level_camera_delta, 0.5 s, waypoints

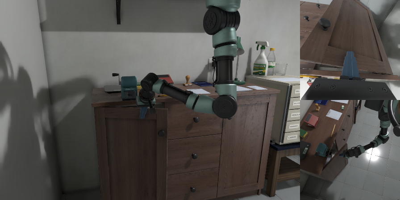R -42 329 978, -17 79 59, -96 -1 -27, 0. Camera 637, 0 25 97, 100 1 0

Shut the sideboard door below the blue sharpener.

R501500577500502499500
